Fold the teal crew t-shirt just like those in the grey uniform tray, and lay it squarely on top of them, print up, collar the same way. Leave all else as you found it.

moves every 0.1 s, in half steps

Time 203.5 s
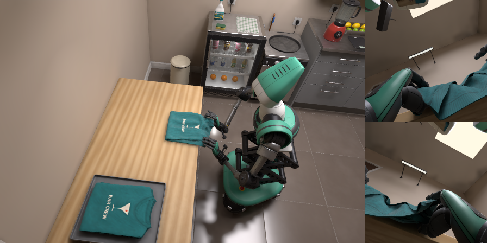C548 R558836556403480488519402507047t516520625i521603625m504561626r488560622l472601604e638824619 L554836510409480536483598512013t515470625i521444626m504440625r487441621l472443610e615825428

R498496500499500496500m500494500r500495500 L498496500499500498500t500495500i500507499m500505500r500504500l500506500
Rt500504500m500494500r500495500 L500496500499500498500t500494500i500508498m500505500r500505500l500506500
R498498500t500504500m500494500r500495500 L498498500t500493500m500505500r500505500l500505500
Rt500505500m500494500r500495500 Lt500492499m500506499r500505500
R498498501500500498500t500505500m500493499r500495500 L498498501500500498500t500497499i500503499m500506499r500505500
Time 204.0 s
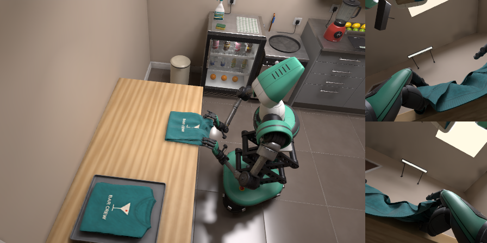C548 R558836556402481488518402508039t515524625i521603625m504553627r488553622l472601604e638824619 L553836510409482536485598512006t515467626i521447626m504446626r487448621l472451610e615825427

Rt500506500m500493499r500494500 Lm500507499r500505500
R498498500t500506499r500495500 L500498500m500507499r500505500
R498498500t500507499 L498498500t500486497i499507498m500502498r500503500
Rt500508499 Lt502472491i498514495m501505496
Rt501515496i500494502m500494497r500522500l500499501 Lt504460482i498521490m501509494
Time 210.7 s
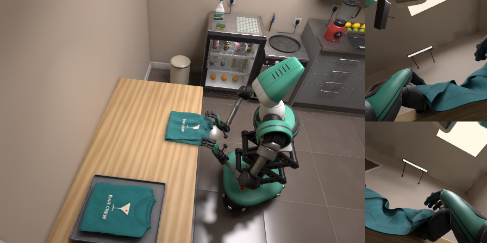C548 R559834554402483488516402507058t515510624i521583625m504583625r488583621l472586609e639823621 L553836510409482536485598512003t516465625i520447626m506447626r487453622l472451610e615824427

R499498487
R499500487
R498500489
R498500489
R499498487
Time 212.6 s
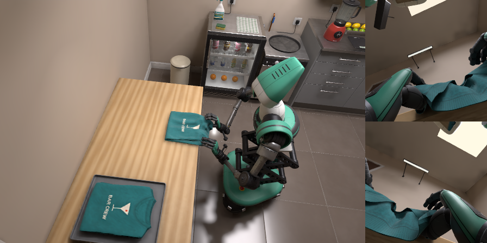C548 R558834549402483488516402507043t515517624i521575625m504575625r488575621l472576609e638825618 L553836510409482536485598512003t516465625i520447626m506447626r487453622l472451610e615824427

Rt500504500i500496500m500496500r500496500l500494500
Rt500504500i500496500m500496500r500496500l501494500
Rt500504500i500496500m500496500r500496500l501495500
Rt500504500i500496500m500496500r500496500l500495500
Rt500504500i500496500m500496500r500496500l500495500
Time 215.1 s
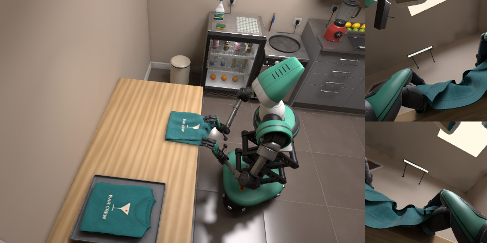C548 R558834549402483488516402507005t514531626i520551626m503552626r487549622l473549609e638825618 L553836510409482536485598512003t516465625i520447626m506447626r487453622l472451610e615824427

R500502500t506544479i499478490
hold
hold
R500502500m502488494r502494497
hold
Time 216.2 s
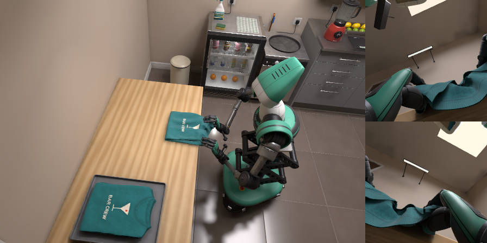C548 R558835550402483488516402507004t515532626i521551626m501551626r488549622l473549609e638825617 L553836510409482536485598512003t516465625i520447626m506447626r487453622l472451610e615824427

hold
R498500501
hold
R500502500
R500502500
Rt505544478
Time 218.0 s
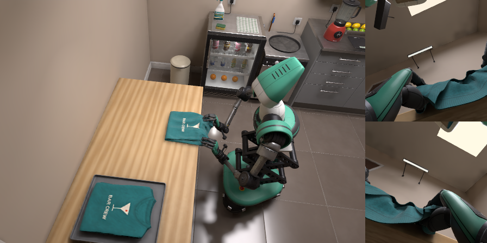C548 R557835553402483488516402507004t515532626i521551626m501551626r488549622l473549609e638824619 L553836510409482536485598512003t516465625i520447626m506447626r487453622l472451610e615824427

R500498502
hold
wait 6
R500490502501500494500 L500488500497500493500
R498478501501500488500 L498478500494502488500
R498472501501500486500 L498472500493502486500
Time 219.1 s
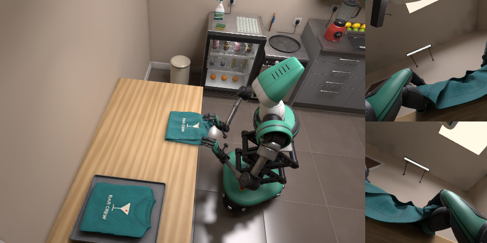C548 R557833553402487488512401507004t515531626i521551626m501551626r488548622l473549609e639823621 L552833510408487537490599510003t516465625i520447626m506448626r487453622l472451610e616823425

R498470501502498484500 L496470499493500486500
R496468501502498482500 L494466501493500484500
R494466501504500482500 L494464501493502484500
R491464502504500482500 L494462501494502482500
R489460502503500480500 L490460500494500482500
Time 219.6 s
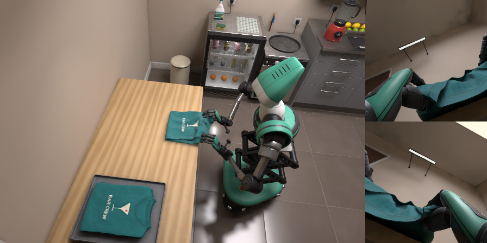C548 R555825553401504487495400504004t515531626i521551626m501550626r488548621l473549609e642817628 L551825510408503538505600504003t516466625i520447626m506448626r487453622l472451610e617816417

R487456501503498480500 L487458501492500482500
R483456502503498480500 L483456502492502482500
R479454503503500480500e495470521 L479454503492502482500
R476452505503500480500e492470519 L475454502492502482500
R472450504503498480500e490472516 L472452504492502480500
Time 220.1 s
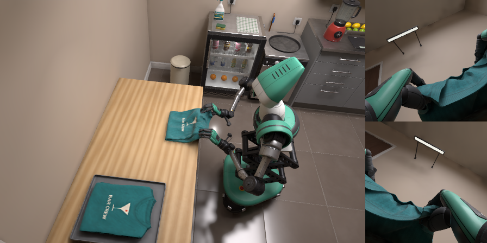C548 R550813554404523486476403502004t515531626i521551626m502550626r488547621l473549609e642809634 L546814511410522538522597496003t516466625i520447626m506448626r487453622l472451610e616809411

R470450503503498480500e489474514 L470452503492502480500
R468450505503500480500e483474510 L470450505492500482500
R466450505502500482500e480474508 L466450505492500482500
R464452506502500482500e476474507 L464450504494502482500
R459450507502500482500 L460450505494502482500
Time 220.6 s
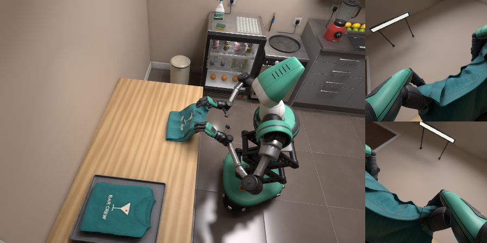C548 R541801555410540486459409499004t515531626i521551626m502550625r488547621l473549609e637802637 L537801512416540537539592489003t516466625i520448626m506448626r487453622l472451610e611802409

R455450506502498482500 L456452504491500484500
R454450506502498482500 L454452506493500484500
R454452506502500482500 L452454505493502484500e462468512
R451452507502500484500 L451454507493502484500e460464513
R449454507501500486500 L450454505493500484500
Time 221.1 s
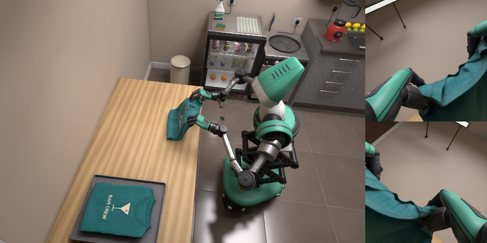C548 R528789557417555486445416497003t516531626i521551626m502550625r488547621l473549609e627795636 L524789514423554535552584483003t516466625i520448626m506448626r487453622l472451610e601794412

R449454507501500486500 L449454507495500487500
R449456507501500486500 L449456507495502487500
R447458506501498486500e460462487 L447458506495502487500
R447458508501500486500e462462487 L445460506494500488500
R449458507501500488500e463466483 L447460506496500489500
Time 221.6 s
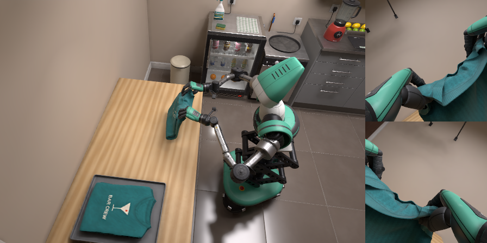C548 R514777559425565487435424495003t516531626i521551626m502549625r488546621l473549609e616786633 L510778516431565532562576479003t516466625i520448626m506448626r487453622l472451610e591787418

R454458506500500490500e467468482 L454460506496500489500
R460458505502500490500 L460458505496500491500
R468456505502500490500 L466456505496500491500
R472454504500500490500 L470454503496500491500
R476452505500500492500 L475452502497500493500e481464520
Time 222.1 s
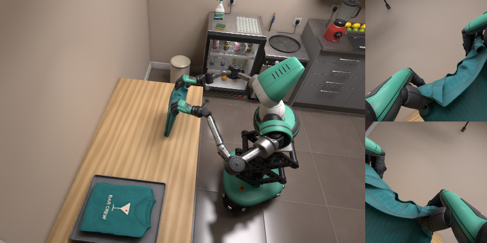C548 R503766560432573487427431494003t516531626i521551626m502549625r488546621l473549609e608777628 L499766517438572530568569476003t516466625i520448626m506448626r487453622l472451610e584778426

R479452503501500494500 L479454503497502493500
R481454502501500494500 L483454502497502493500
R483456502501500494500 L484454500497500493500
R487458501501500494500 L485456501497500495500
R489458502501500494500 L489460502497500495500
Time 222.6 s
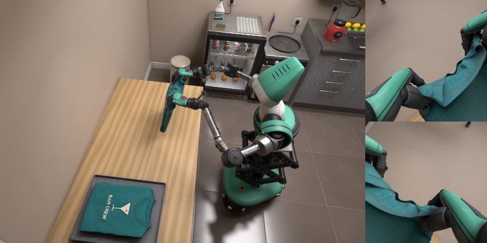C548 R498755560437577488424436493003t516531626i521550626m502549625r488546621l473549609e603770623 L494755518443577528572564474003t516466625i520448626m506448626r487453622l472451610e580770431

R491462502499500494500 L491462502499500496500
R494466501e492474490 L493466503499500496500
R498478501500500498500 L496480499
R500492502
hold
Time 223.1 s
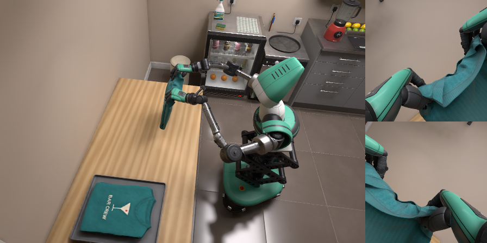C548 R497748561440579488421439493003t516531626i521550626m502549625r488546621l473549609e601765621 L492748518445579527574561473003t516466625i520448626m506448626r487453622l472451610e578766435

hold
hold
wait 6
B501502500
B502507500
L500498498 B504514501
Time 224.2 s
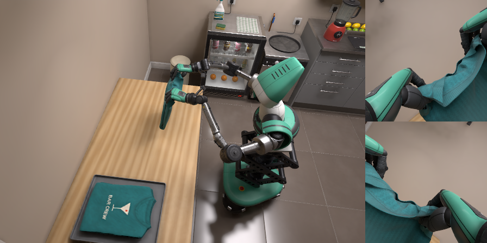C548 R496748561439579487422438493003t516531626i521550626m502549625r488546621l473549609e600765620 L492748518445579527574561473003t516466625i520448626m506448626r487453622l472451610e577766433

B506520501
B509526501
B511532501
B512538501
B513543501
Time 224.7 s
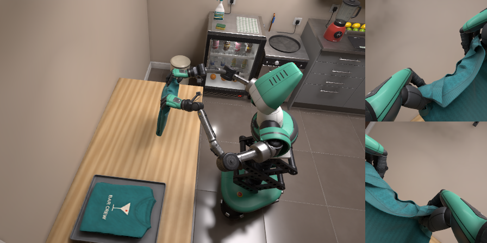C548 R489748545440579487422438492003t516531626i521550626m502549625r488546621l473549609e593765605 L485748502445579527574561473003t516466625i520448626m506448626r487453622l472451610e571766419

B515548502
B517553502
B518557502
B519560502
B520563503
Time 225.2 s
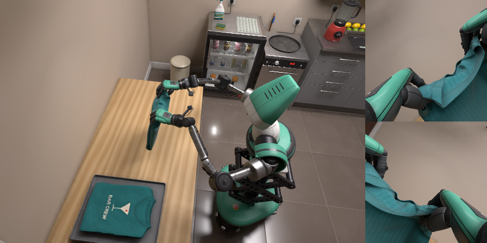C548 R476748516440579487422438492003t516531626i521550626m502549625r488546621l473549609e580765577 L472748473444579527574561474003t516466625i520448626m506448626r487453622l472451610e559766390

B521565503
B522567503
B522569502
B522570502
B522569503
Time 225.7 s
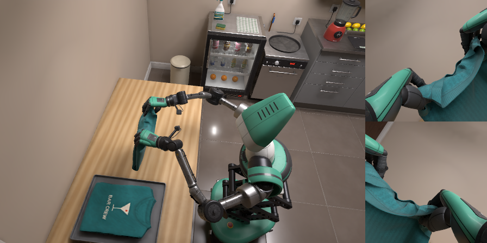C548 R460748479440579486422439491003t516531626i521550626m502549625r488546621l473549609e563765541 L456748436444579526575561475003t516466625i520448626m506448626r487453622l472451610e544766354

B522569503
B522568502
B521566502
B520563503
B519560503
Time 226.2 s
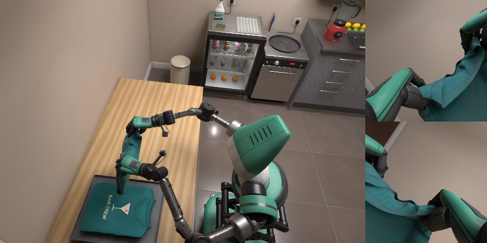C548 R444748442440579486422439490003t516531626i521550626m502549625r488546621l473549609e547765505 L441748399444579526575561475003t516466625i520448626m506448626r487453622l472451610e529766318

B518557502
B517553502
B516548502
B514543502
B512539501
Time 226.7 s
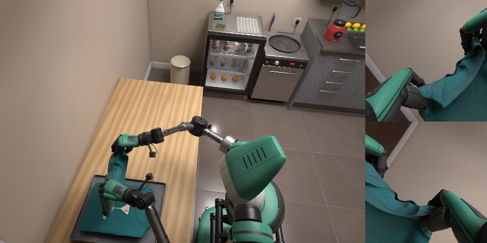C548 R432748413440579486422439489003t516531626i521550626m502549625r488546621l473549609e534765477 L430748370444579525575561476003t516466625i520448626m506448626r487453622l472451610e519766291

B510533501
B509527501
B507520501
B505514500
B502508500
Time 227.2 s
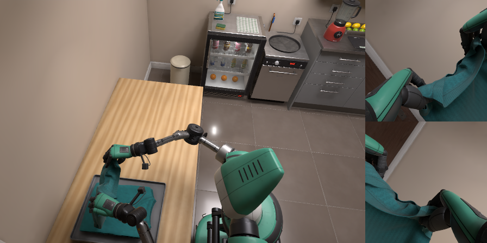C548 R427748400440579485422439489003t516531626i521550626m502549625r488546621l473549609e529765464 L424748357444579525575561476003t516466625i520448626m506448626r487453622l472451610e513766277

hold
hold
hold
hold
hold
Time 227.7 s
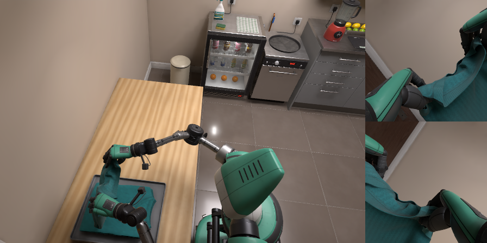C548 R427748400440579485422438489003t516531626i521550626m502549625r488546621l473549609e528765464 L424748357444579525575561476003t516466625i520448626m506448626r487453622l472451610e513766277

hold
hold
hold
hold
hold
hold
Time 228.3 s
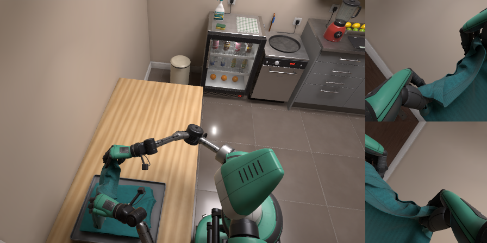C548 R427748399440579485422438489003t516531626i521550626m502549625r488546621l473549609e528765464 L424748356444579525575561476003t516466625i520448626m506448626r487453622l472451610e513766277

hold
hold
hold
R500498500
R494498499 L494500499
R488498499 L488500499
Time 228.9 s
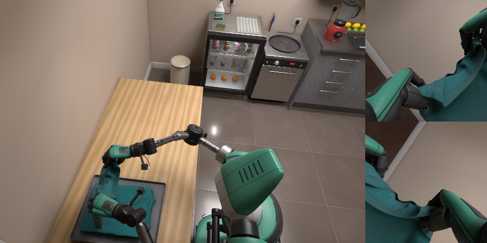C548 R426748399440579485422438489003t516531626i521550626m502549625r488546621l473549609e528765463 L423748356444579525575561476003t516466625i520448626m506448626r487453622l472451610e513766277

R484500500 L484500500
R482500500 L482498500
R480498499 L482498498
R478498499 L480498497
R478500499 L478498499
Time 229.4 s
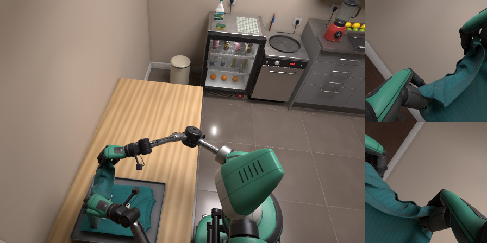C548 R420748399440579485422439489003t516531626i521550626m502549625r488546621l473549609e526764460 L418748356444579525575561476003t516466625i520448626m506448626r487453622l472451610e512766279

R476500499 L475498500
R473498500 L475500500
R471498500 L476500499
R471500500 L476500499
R473500500 L474500498
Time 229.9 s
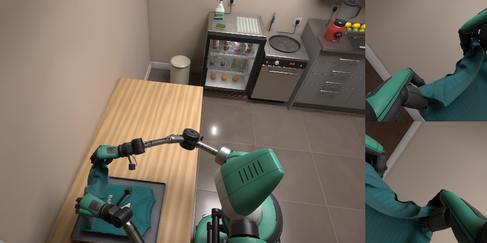C548 R412749399440579485422439489003t516531626i521550626m502549625r488546621l473549609e523763454 L411749356444579525575561476003t516466625i520448626m506448626r487453622l472451610e510765284

R473500502 L473500500
R471500500 L473500502
R471502502 L473500500
R471500500 L475500500
R473500502 L475502500
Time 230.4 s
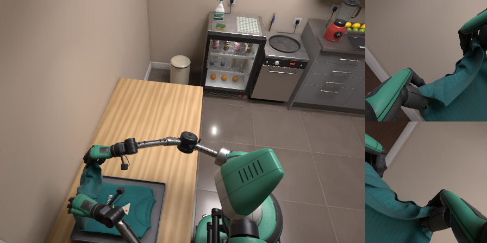C548 R404749399440579485422439489003t516531626i521550626m502549625r488546621l473549609e520762448 L403749356444579525575561476003t516466625i520448626m506448626r487453622l472451610e508764289

R473502502 L475502502
R473506502 L473506502
R473510502 L475510502
R477514503 L481514502
R484516500 L486514499
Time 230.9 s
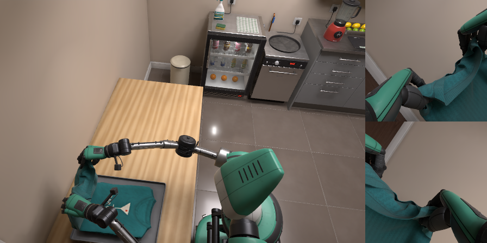C548 R397752400440579485422438489003t516531626i521550626m502549625r488546621l473549609e518761441 L396752357444579525575561476003t516466625i520448626m506448626r487453622l472451610e507764295

R492516500 L494516501
R498516500 L498516500e501502494
R500516500 L500516500
R500516500 L502516500
R500516500e503504507 L502518500
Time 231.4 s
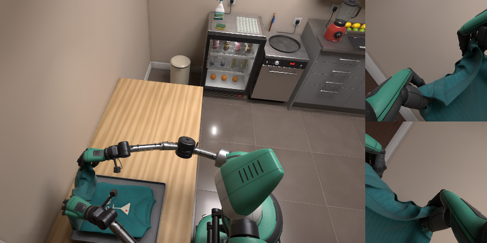C548 R396757400440579485422438489003t516531626i521550626m502549625r488546621l473549609e517763440 L396757357444579525575561476003t516466625i520448626m506448626r487453622l472451610e507765295

R502516500 L500514498
R502508500 L500506498
hold
L502498500
hold
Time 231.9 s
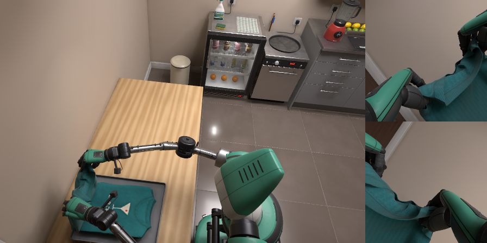C548 R396759400440579485422438489003t516531626i521550626m502549625r488546621l473549609e518764441 L396759357444579525575561476003t516466625i520448626m506448626r487453622l472451610e507766294

hold
hold
hold
hold
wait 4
R510500500 L510502500500500502500
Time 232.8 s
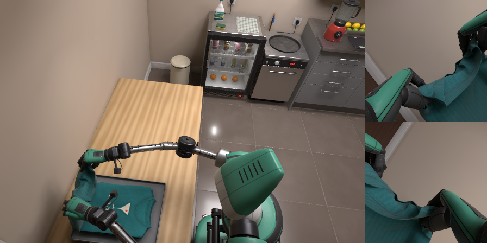C548 R396759400440579485422438489003t516531626i521550626m502549625r488546621l473549609e518764441 L396759357444579525575561476003t516466625i520448626m506448626r487453622l472451610e507766294

R520504501500500502500 L519504498
R525506500499500504500 L525506498501500502500
R527506500 L527506498501500502500
R529506498500500502500 L527508500501500502500
R531510499499500504500 L529510498501500502500
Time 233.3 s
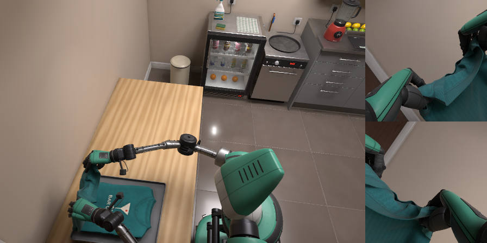C548 R402761399438577485424436490003t516531626i521550626m502549625r488546621l473549609e520768449 L401761356441577525574564477003t516466625i520448626m506448626r487453622l472451610e509770287

R533512499 L531512499501500504500
R533512499500500502500 L533512499
R535512500499500504500e517514533 L535512500501500502500
R537516500499500504500 L537516498501500502500
R537518500499500504500 L537518500501500504500
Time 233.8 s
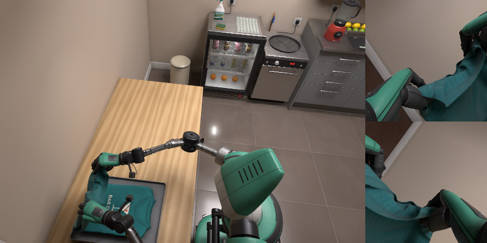C548 R411765399435574485426433490003t516531626i521551626m502549625r488546621l473549609e525774458 L410765356439575526571566478003t516466625i520447626m506448626r487453622l472451610e512776280

R537520498499500504500 L535520500501500504500
R537522498499500504500 L535524498501500504500
R537524498499500504500 L537524498501500504500e518518473
R539526499499500504500 L537526498501500504500e518518473
R539528499499500504500 L537528498503500505500e520522476
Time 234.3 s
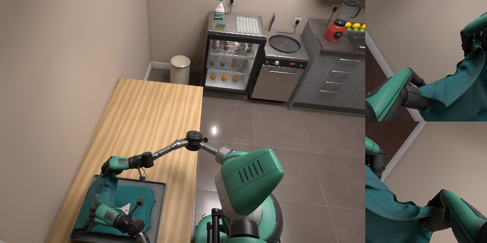C548 R421771399432571484429430491003t516532626i521551626m502549625r488546621l473549609e531781465 L420771356435571527568570479003t516466625i520447626m506448626r487453622l472451610e517782273

R537532500499500504500 L537532500
R537532500499500506500 L537530500501500504500
R537536498499500506500 L535534500501500506500
R537534498501500506500 L535534500503500505500
R535534500501500504500 L533534499503500505500
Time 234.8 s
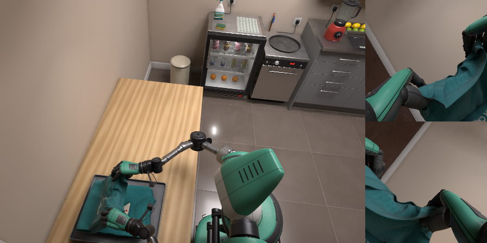C548 R431780399428567484433426492003t516532626i521551626m502549625r488546621l473549609e538789470 L429780356432568528565574481003t516466625i520447626m506448626r487453622l472451610e522789267

R535534500499500504500e527520516 L533536499503500505500
R533536501499500506500e527520516 L533536499501500506500
R533538499499500506500e525524514 L531536501501500506500
R531538501499500506500e526526510 L529538500503500505500
R529536500499500506500e527524508 L527536500503500505500
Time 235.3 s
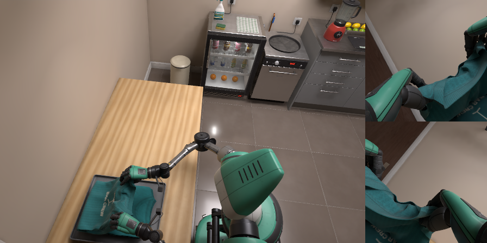C548 R440790399424563483437423493003t516532626i521551626m502549625r488546621l473549609e545795474 L437790356428563530561577482003t516466625i520447626m506448626r487453622l472451610e529797264

R529536500499502506500e527522508 L527534500503500505500
R529538500499500504500 L526536502501500504500
R527536500499500504500 L524536501501500504500
R524536501499500504500 L522536501501500504500
R525534500499500504500 L521534499501498504500e520518494
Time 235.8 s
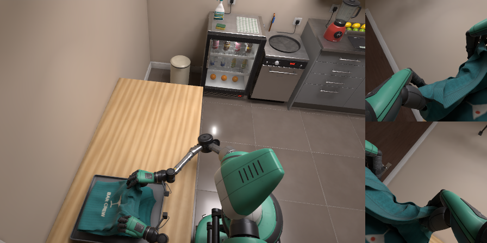C548 R447800399422559483441420494003t516532626i521551626m502549625r488546621l473549609e552801476 L444800356426559531557580483003t516466625i520447626m506448626r487453622l472451610e535803262

R523532499499500504500 L520532501501498504500e517516496
R520532501499502504500 L520532501501500504500e517516496
R518532502499500504500 L518532500
R516528500499500504500 L516528500501500502500
R516526500 L516526502501500502500
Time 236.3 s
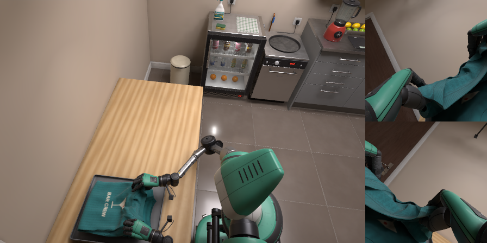C548 R452808399419556482444418495003t516532626i521551626m502549625r488546621l473549609e558806476 L449808356423557531555582485003t516466625i520447626m506448626r487453622l472451610e539808261

R516526500500500502500 L514526501501500502500
R514524501500500502500 L512524501501500502500
R512522501500500502500 L512520501501500502500
R510520500500500502500 L510518500
R506512501 L506510499500500502500
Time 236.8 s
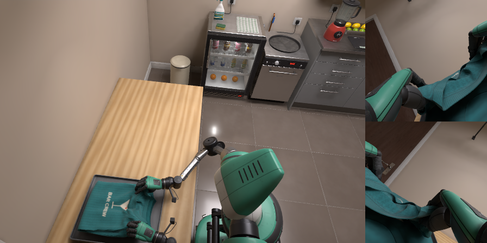C548 R456815399418555482445416495003t516532626i521551626m502550625r488546621l473549609e562809476 L452815356422555531553584486003t516466625i520447626m506448626r487453622l472451610e543811262

hold
hold
L500500500
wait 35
R503500503500502502500 L503500503
R507502506 L505500505
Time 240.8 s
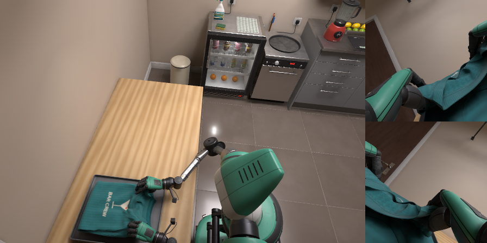C548 R456815399418554483446416495003t516532626i521551626m502550625r488546621l473549609e562809476 L453815356422554531553584485003t516466625i520447626m506448626r487453622l472451610e543812262

R507502506500500502500 L506502508501500502500
R507500506 L506502508
R506500508500500502500 L507500506i498524489
R506500508 L507500506
Rt504544479
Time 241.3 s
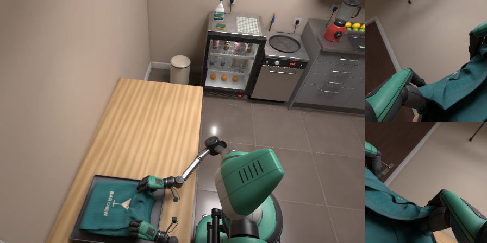C548 R458816401417553482447415495003t516532626i521551626m502550625r488547621l473549609e564809478 L454816358422553532552584486003t516466625i522447626m506448626r487453622l472451610e544813263

hold
L500498500
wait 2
Ri497477489
Rt504543479m503489494
Rt503535485i498484493m503494496r500503500l498505501 Lt502468486i498515494m498506496r500495501l499495501
Rt500511495i499503499m502510500r499516503l497515502 Lt500492496i499497499m498490499r499483501l497485501
Rt498489499i499520500m501520501r498527502l499525500 Lt499513499i499480499m499483499r498474500l499475500
Rt498482499i499522498m501518499r500520500 Lt498519500i499480500m500479500r500481500
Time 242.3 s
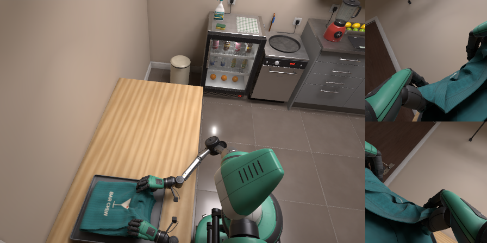C548 R458816401417553482447415495010t516534624i521559626m503560626r487562623l470563611e565809478 L454816358421553532552584486010t516465624i522441626m504439625r486438623l470437611e544813263

Rt498479500i499521498m502516499r501510498 Lt499521500i499481498m500484500r502491499
Rt499490499i500509499m501509499r501506498l502507499 Lt500509500i500491499m500492500r502494499l502493499
Rt500498500i500502500 Li500497499
Rt500502500i500498501r500504500 Lt500498500
Rl500501500 Li500501500
